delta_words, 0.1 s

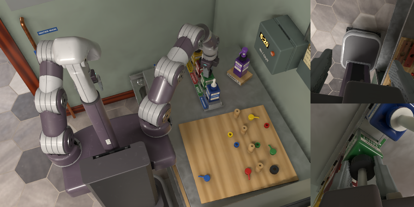R 166 1352 1053, 0 100 0, -52 0 -85, 37. L -415 1293 926, 0 100 0, 96 0 30, 94. Base. Camera 1511, -7 84 54, 100 8 0

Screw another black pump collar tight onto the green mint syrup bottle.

R down 1 away 2 cw 29 close 3 L right 0 B500500500
